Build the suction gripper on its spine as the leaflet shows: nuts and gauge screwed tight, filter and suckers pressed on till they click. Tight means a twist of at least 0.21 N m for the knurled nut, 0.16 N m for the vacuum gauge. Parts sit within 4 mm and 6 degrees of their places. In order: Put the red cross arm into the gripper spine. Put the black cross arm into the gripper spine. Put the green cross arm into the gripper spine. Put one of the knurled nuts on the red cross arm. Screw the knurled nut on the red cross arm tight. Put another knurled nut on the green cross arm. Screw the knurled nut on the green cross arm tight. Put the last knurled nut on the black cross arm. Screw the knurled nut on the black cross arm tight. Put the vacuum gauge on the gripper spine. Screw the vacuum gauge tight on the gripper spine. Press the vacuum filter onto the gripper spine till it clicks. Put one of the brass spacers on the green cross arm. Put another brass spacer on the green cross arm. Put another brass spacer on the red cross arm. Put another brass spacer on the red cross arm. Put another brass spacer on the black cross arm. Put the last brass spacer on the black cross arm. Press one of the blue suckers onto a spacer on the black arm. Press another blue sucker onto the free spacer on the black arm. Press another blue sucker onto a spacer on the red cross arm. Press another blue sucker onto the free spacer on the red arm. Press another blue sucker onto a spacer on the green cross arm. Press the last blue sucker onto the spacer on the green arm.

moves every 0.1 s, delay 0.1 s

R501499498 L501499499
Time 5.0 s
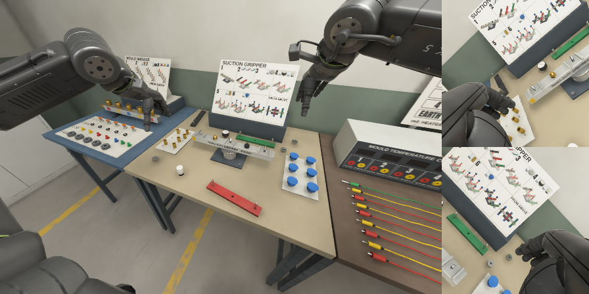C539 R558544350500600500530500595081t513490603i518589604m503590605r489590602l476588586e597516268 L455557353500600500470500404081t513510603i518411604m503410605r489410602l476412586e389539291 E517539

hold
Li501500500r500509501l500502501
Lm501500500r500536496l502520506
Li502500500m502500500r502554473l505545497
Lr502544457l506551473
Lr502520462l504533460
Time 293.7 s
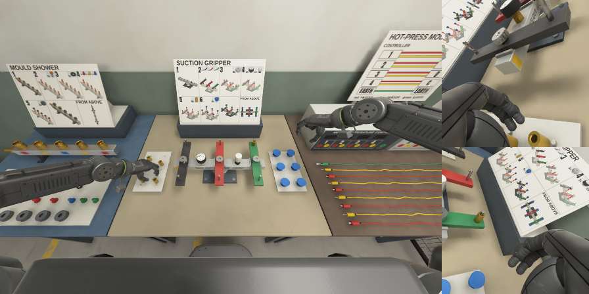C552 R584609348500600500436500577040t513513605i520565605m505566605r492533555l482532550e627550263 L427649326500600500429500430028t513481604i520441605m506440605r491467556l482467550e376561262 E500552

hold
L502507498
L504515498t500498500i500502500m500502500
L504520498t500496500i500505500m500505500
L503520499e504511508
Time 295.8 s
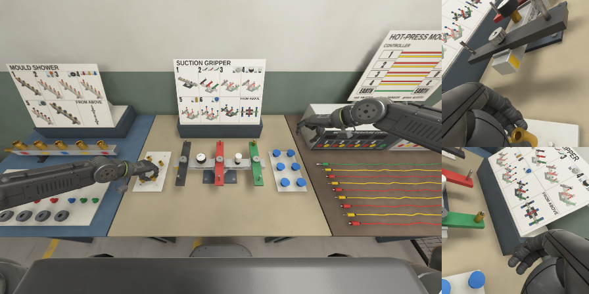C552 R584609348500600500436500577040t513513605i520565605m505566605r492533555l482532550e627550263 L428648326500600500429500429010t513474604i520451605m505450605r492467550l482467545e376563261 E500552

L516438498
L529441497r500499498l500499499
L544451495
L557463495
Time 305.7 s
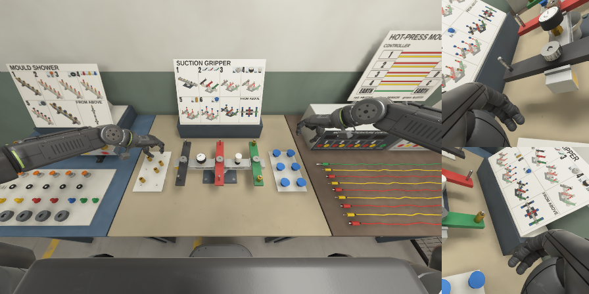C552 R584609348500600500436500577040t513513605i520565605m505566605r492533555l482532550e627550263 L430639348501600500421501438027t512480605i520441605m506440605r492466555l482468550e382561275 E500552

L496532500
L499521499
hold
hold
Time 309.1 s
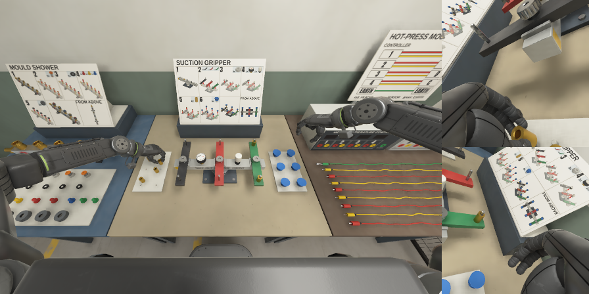C552 R584609348500600500436500577040t513513605i520565605m505566605r492533555l482532550e627550263 L428652348500600499421500439010t513471604i521449605m505448605r492467550l482467545e385569279 E500552

L515450501500498500500r500499498l500499499
L526448504500498500500e499472504
L538451506500497500500e505474512
L549458508e511477520
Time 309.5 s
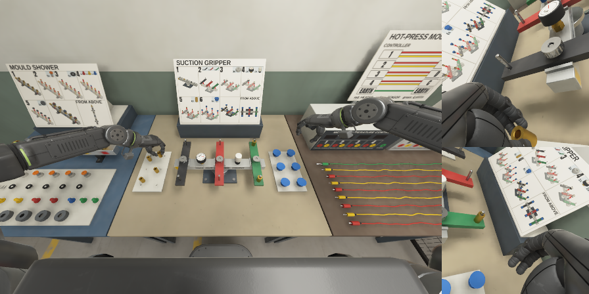C552 R584609348500600500436500577040t513513605i520565605m505566605r492533555l482532550e627550263 L434636349500600500422500438010t513471604i520449605m505448605r492466548l482466544e383561277 E500552

L556466509500497500500i498508498r499499499l500499499e518482528
L560474510500497500500e524484533
L562479510500497500500e529486536
L563482510500497500500e532489536
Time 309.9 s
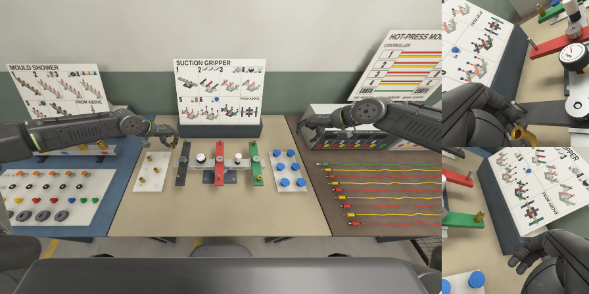C552 R584609348500600500436500577040t513513605i520565605m505566605r492533555l482532550e627550263 L452626353500600499424499435010t513471605i520449606m505448605r491465547l482465543e388554285 E500552

L564482510501497500500e536490536
L564483510501497499500e539492535
L564484510501497499500e543491534
L563486510
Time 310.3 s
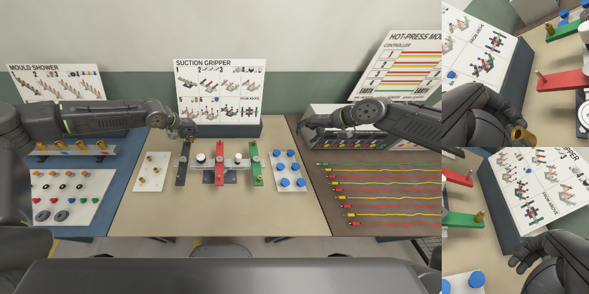C552 R584609347500600500436500577040t513513605i520565605m505566605r492533555l482532550e627550263 L473620356499600500426499433010t513471605i520449606m505448605r491465547l482465543e399550297 E500552

L562488510501498500500
L557493509501498500500
L549501508501498500500
L536509505500498499500
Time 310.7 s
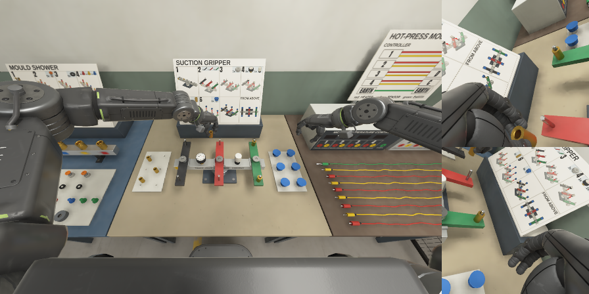C552 R584609347500600500436500577040t513513605i520565605m505566605r492533555l482532550e627550263 L494617360499600500428499431010t513471605i520449606m505448605r491465547l482465543e414548307 E500552

L521514503
L508514500t499485495i498508497m500507497r500499500e512507505
L501509499
hold
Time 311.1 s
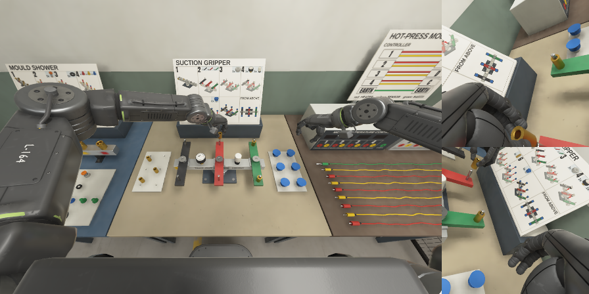C552 R584609347500600500436500577040t513513605i520565605m505566605r492533555l482532550e627550263 L501621361500600499429499430010t512472605i519449605m505448605r491464547l482465543e422551310 E500552

L499500499501500500500
hold
hold
Lt502485495
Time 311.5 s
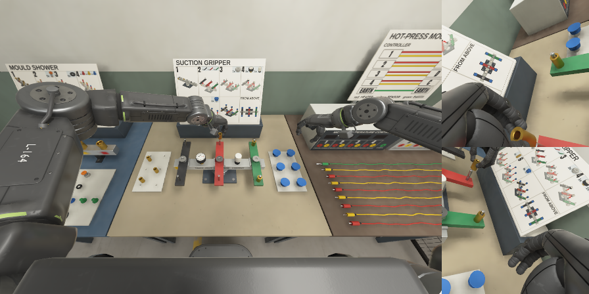C552 R584609347500600500436500577040t513513605i520565605m505566605r492533555l482532550e627550263 L501622361500600500429500430010t511472605i519449605m505448605r491464547l482465543e423551311 E500552

hold
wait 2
L498499498
hold
hold
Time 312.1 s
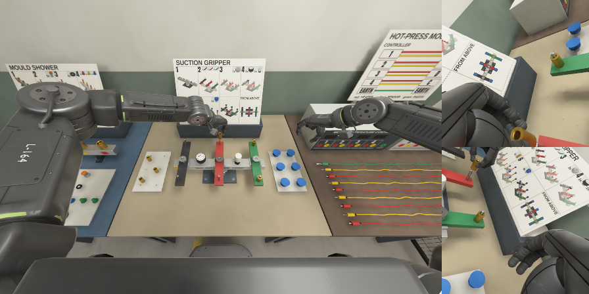C552 R584609347500600500436500577040t513513605i520565605m505566605r492533555l482532550e627550263 L501622361500600500429500430010t511472605i519449605m505448605r491464547l482465543e423551311 E500552

hold
L499500499
L499502498t503485495
L499504498
L498506497
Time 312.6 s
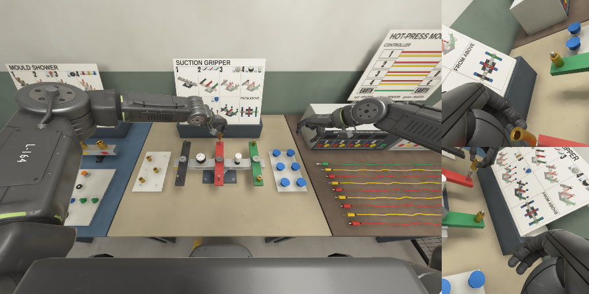C552 R584609347500600500436500577040t513513605i520565605m505566605r492533555l482532550e627550263 L501622361500600500429500430010t511472605i519449605m505448605r491464547l482465543e423551311 E500552

L498506498t502486495i499507497
L499507498t501489496i500505498m500505498
L499507499
L499507499t501489497
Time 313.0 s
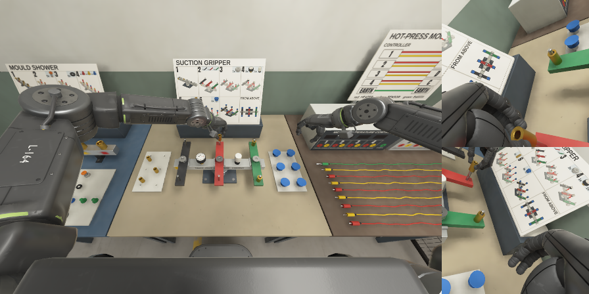C552 R584609347500600500436500577040t513513605i520565605m505566605r492533555l482532550e627550263 L501624361500600500429500430011t512472605i519449605m505448605r491464547l482465543e423553311 E500552

L499506499i499506498
L499506499
L499506498
L499507498
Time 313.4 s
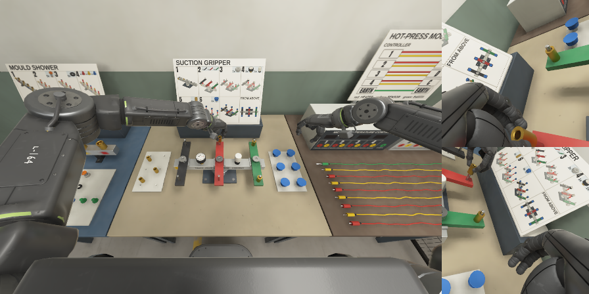C552 R584609347500600500436500577040t513513605i520565605m505566605r492533555l482532550e627550263 L501626361500600500429500430011t512472605i520449605m506448605r491464547l482465543e423554311 E500552

L499507498
L499507499
L499506499
L499506499
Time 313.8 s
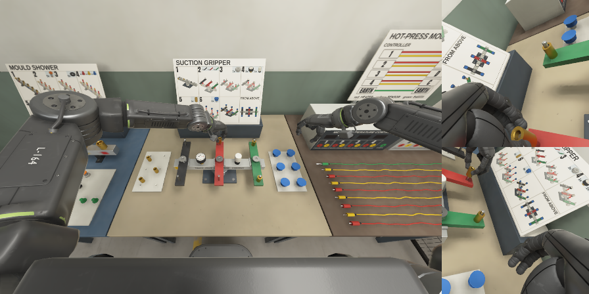C552 R584609347500600500436500577040t513513605i520565605m505566605r492533555l482532550e627550263 L501629361500600500429500430011t512472605i520449605m506448605r491464547l482465543e423556311 E500552

L499507499
L499507499
L499507498
L499506498
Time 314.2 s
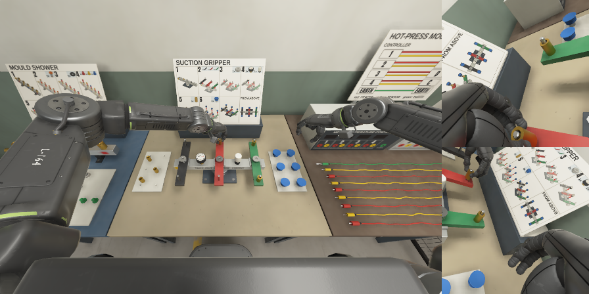C552 R584609347500600500436500577040t513513605i520565605m505566605r492533555l482532550e627550263 L501632361500600500429500430011t512472605i520449605m506448605r491464547l482465543e424558311 E500552

L499506498
L499505499
hold
L499499499t502487496
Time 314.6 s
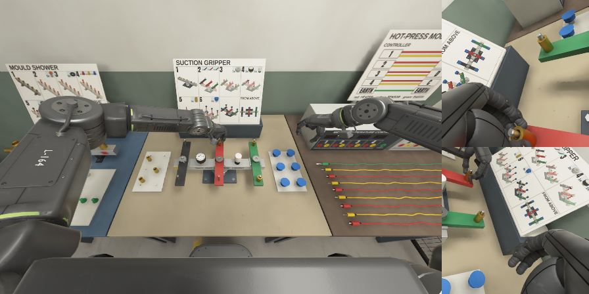C552 R584609347500600500436500577040t513513605i520565605m505566605r492533555l482532550e627550263 L501633361500600500429500430011t512472605i520449605m506448605r491464547l482465543e424559311 E500552

Lt502486495i499506498m500506498
hold
hold
hold
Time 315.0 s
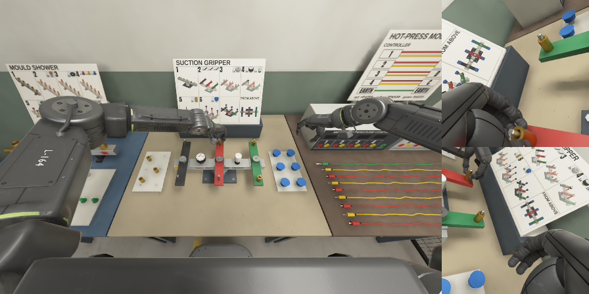C552 R584609348500600500436500577040t513513605i520565605m505566605r492533555l482532550e627550263 L501633361500600500429500430011t513472605i520449605m506448605r491464547l482465543e424559311 E500552

hold
Lt501491497i499505498m500504498
L499499498t500497500i500501500m500501500
Lt500501500i500499500m500499500
Lt500501500i500499500m500499500
L499499499t500502500i500498500m500498500
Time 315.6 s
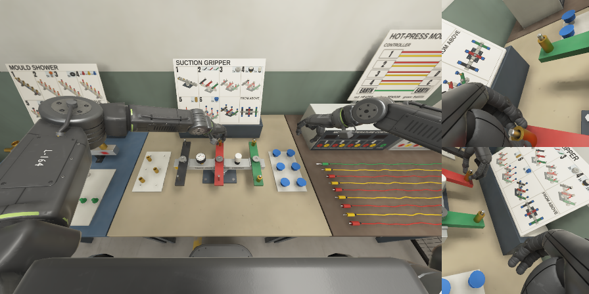C552 R584609347500600500436500577040t513513605i520565605m505566605r492533555l482532550e627550263 L501633361500600500429500430013t513473605i520448605m506447606r491464547l482465543e424559311 E500552

L499498499t500499500i500501500m500501500
L499492499t500502500i500497500m500497500
L499485499t500507500i500493500m500494500r500500501l500500501
L494476497r500502505l500502505
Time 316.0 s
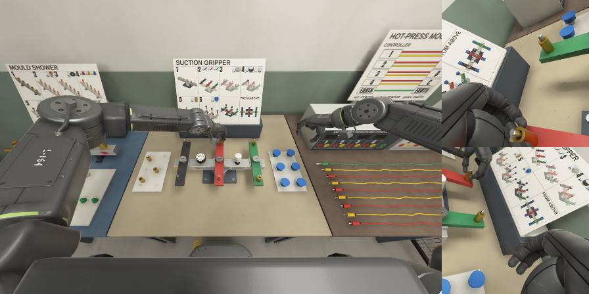C552 R584609347500600500436500577040t513513605i520565605m505566605r492533555l482532550e627550263 L501632361500600500429500430017t513475605i520446605m506445606r491464547l482465543e424558311 E500552

L487471495i500496500r500501504l500501503
L471476490
L456486486r500500502l501501502e462488482
L444498482i499500500m499501499l501501503e455493476
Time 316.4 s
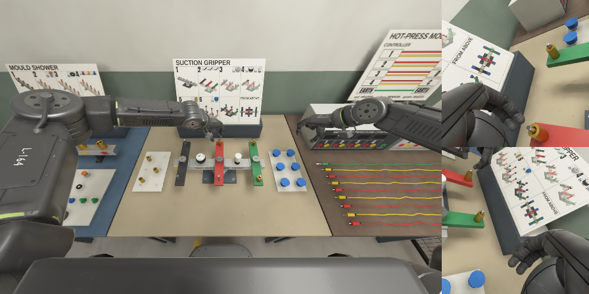C552 R584609347499600500436500577040t513513605i520565605m505566605r492533555l482532550e626550263 L495624359500600501429500430028t512481605i521441605m506440606r491465551l481466546e419554309 E500552

L439506481e455498473
L437512480r500500502e455501469
L437514480l500500501
L438515480r500500502
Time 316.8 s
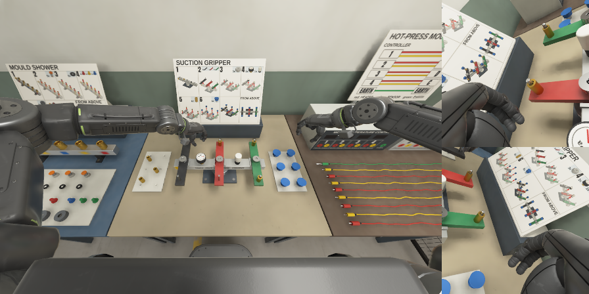C552 R584609347499600500436500577040t513513605i520565605m505566605r492533555l482532550e627550263 L476626354500600501429501430028t512481605i520440605m505441605r491466554l482467549e404552300 E500552

L438515480
L438515480
L438515480e469503462
L438516480e473503463
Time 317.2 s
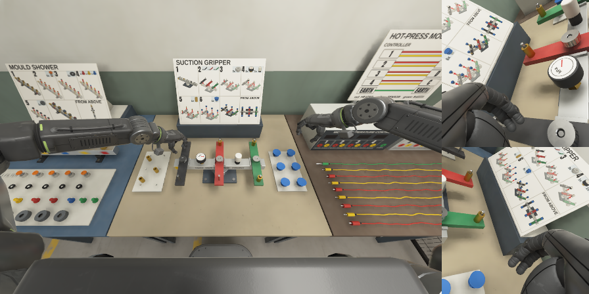C552 R584609347499600500436500577040t513513605i520565605m505566605r492533555l482532550e627550263 L455631348500600501429500430028t512481605i520440605m505441605r491466555l482467550e390554288 E500552

L440518480e476507462
L443521482e480514464
L447525483e484516468
L457528486e491514480
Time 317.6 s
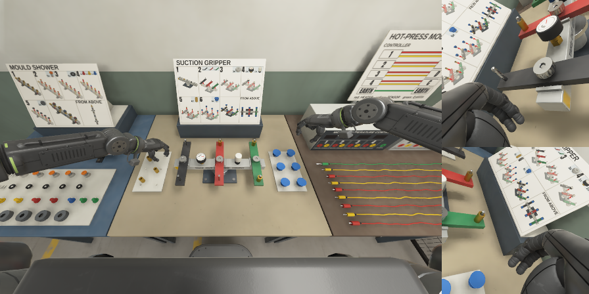C552 R584609348500600500436500577040t513513605i520565605m505566605r492533555l482532550e627550263 L436637342500600500429500430028t512481605i520440605m505441605r491466555l482467550e381556275 E500552

L468530490500500500500e496510490
L482527494e501511500
L491522496e503509505
L497514498e502506503
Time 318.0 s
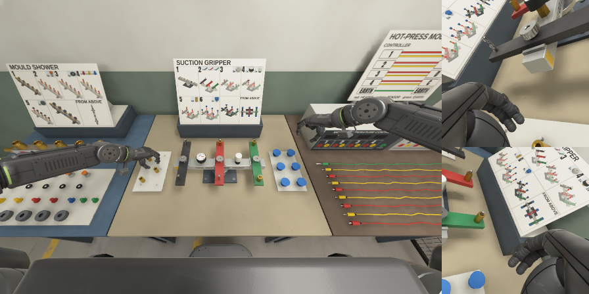C552 R584609348500600500436500577040t513513605i520565605m505566605r492533555l482532550e627550263 L426647339501600500429501430028t512481605i520440605m505441605r491466555l482467550e379560270 E500552

hold
hold
hold
hold
hold
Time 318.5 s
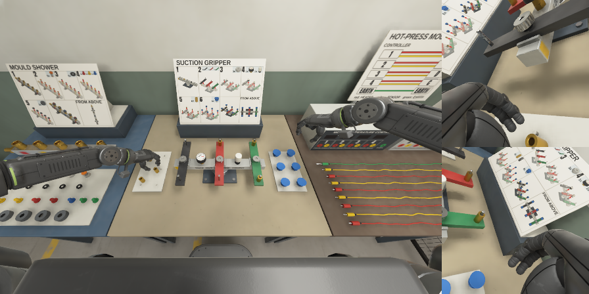C552 R584609348500600500436500577040t513513605i520565605m505566605r492533555l482532550e627550263 L425649339500600500429500430028t512481605i520440605m505441605r491466555l482467550e379562270 E500552

hold
L502499499
hold
hold
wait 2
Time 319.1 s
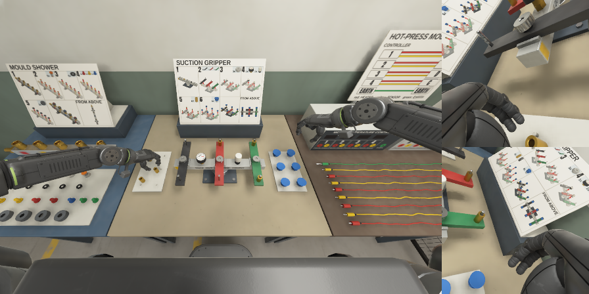C552 R584609348500600500436500577040t513513605i520565605m505566605r492533555l482532550e627550263 L426649339500600500429500430028t512481605i520440605m505441605r491466555l482467550e379562270 E500552

L499507500
L499515500t500496499i500502500m500502500
L499520500499500500500t500493499i500504500m500504500
L499520499i500504500
L500513499t500496500i500504500m500504500
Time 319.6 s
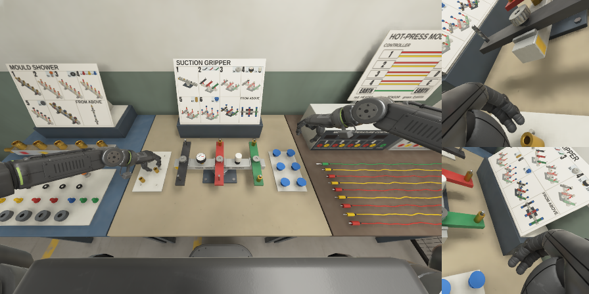C552 R584609348500600500436500577040t513513605i520565605m505566605r492533555l482532550e627550263 L425653339500600500429500430023t512478604i520442605m505443605r491466555l482467550e380564272 E500552

Lt500497500i500504500m500504500
L500502499i500504500m500504500
L500500499t500497500i500505500m500504500
Lt500502500i500505500m500499500
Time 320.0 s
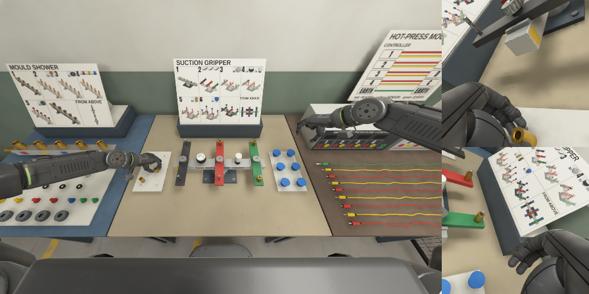C552 R584609348500600500436500577040t513513605i520565605m505566605r492533555l482532550e627550263 L425657339500600499429500430014t513474604i520447605m505447605r491466555l482467550e381566273 E500552

Lt500498500i500501500m500501500
Lt501491498i500502499m500503499r500500499l500500499
Lt501487496i499502498m500505498r500500498l501500498
Lt501491497m500504498
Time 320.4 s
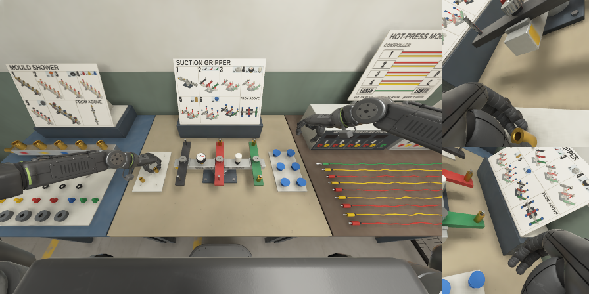C552 R584609348500600500436500577040t513513605i520565605m505566605r492533555l482532550e627550263 L425657339500600499429500430013t513474605i520449605m505448605r491466555l482467550e381566273 E500552

Lt501491497i499504499m500505498r500500498l501499498
L500495499t500492498r500500498l501500498
L500488499r500500498
L502477499r500500498l500500498
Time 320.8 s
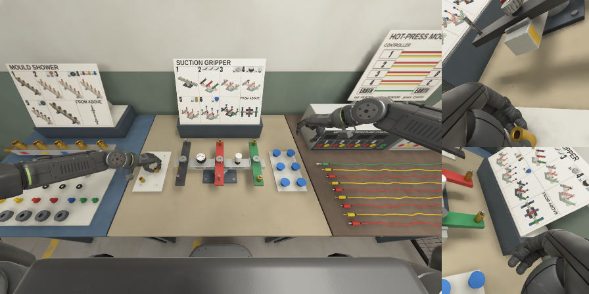C552 R584609348500600500436500577040t513513605i520565605m505566605r492533555l482532550e627550263 L425657339500600499429500430011t513472604i520449605m505448605r492466552l483467547e381566273 E500552

L505467497
L513459495r500500498l500500498e494479492
L524454492
L536455489t501490496m500506497r500499498l500499498
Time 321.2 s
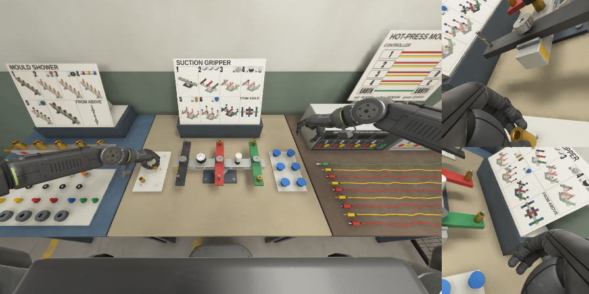C552 R584609348500600500436500577040t513513605i520565605m505566605r492533555l482532550e627550263 L427647338500600500429500430011t513472604i520449605m505448605r492466550l482467545e379561270 E500552

L546459486t501488496i499505498r500499498
L554466483500499500500t501487496i499506498m500507497
L558472482t501488496r500499499l500499499
L561476482
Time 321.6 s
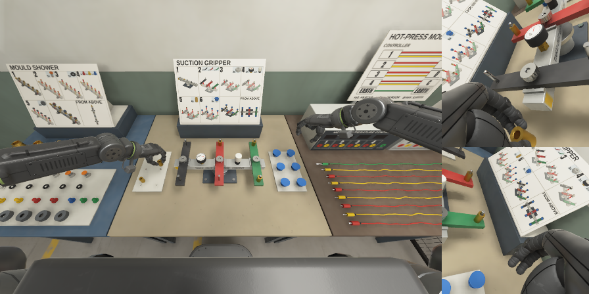C552 R584609348500600500436500577040t513513605i520565605m505566605r492533555l482532550e627550263 L440634334500600499429499430011t513472604i520449605m505448605r492465548l482466543e379556270 E500552

L562479482
L562480481
L562480481e523500537
L562480481e529498541
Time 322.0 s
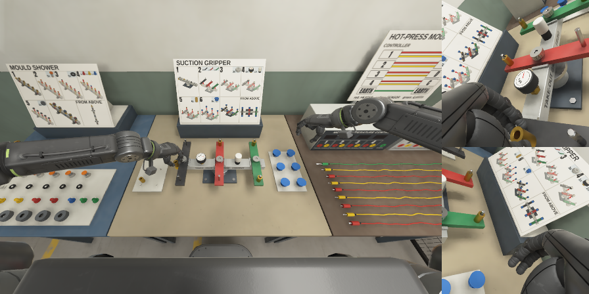C552 R584609348500600500436500577040t513513605i520565605m505566605r492533555l482532550e627550263 L460626329499600500429499429011t513472604i520449605m505448605r492464547l482465543e383556278 E500552

L562480481e533498543
L562481481501500500500e538500544
L560485481e543503543
L556490483e546504540
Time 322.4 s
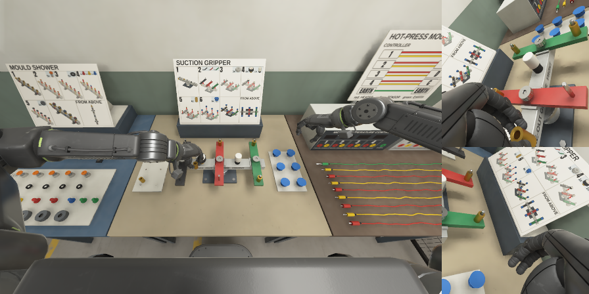C552 R584609348500600500436500577040t513513605i520565605m505566605r492533555l482532550e627550263 L481620323499600500430499429011t513472604i520449605m505448605r492464547l482465543e393556292 E500552

L549498484500501499500e544507533
L536506488
L521513492
L508513496
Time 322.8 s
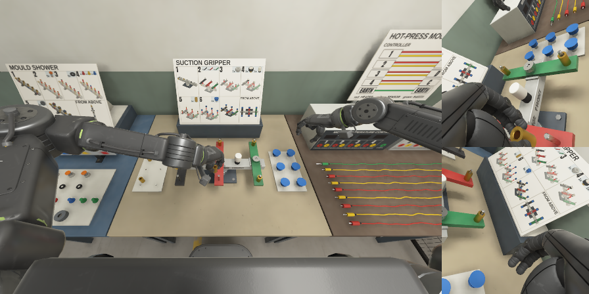C552 R584609348500600500436500577040t513513605i520565605m505566605r492533555l482532550e626550263 L498618318499600500429499429011t513472604i520449605m505448605r492464547l482465543e407558303 E500552

L501509498
L499504498
hold
hold
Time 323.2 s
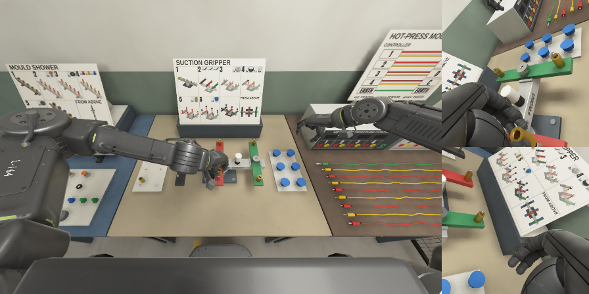C552 R584609348500600500436500577040t513513605i520565605m505566605r492533555l482532550e627550263 L501622317500600500429500430011t513472604i520449605m505448605r492464547l482465543e410561305 E500552

hold
hold
L499499499
L498499499
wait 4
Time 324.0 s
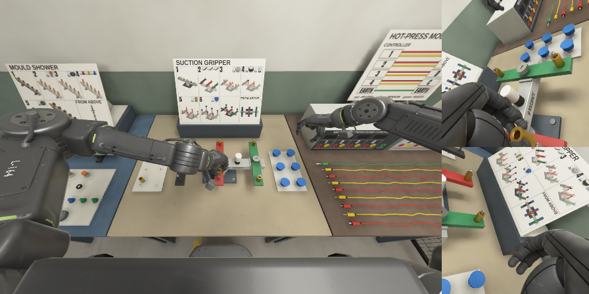C552 R584609348500600500436500577040t513513605i520565605m505566605r492533555l482532550e627550263 L500622317500600500429500430011t513472604i520449605m505448605r492464547l482465543e410561304 E500552

L498502498
L498504497501500499500
L498506497
L498506498
L499507498
